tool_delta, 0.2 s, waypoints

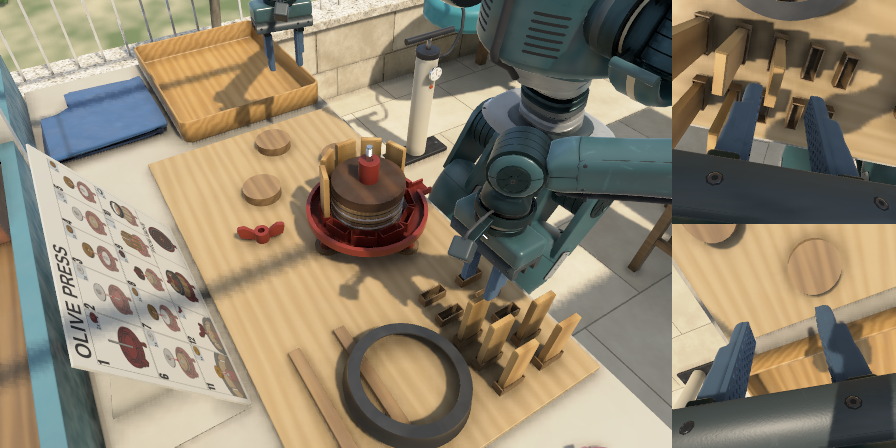R -109 472 929, 0 100 0, -94 0 -35, 47. L 195 539 415, 0 100 0, -52 0 85, 34. Base. Camera 694, -1 71 70, 100 1 0

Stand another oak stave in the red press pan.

R500500500 L498492502501500502500 B500500500
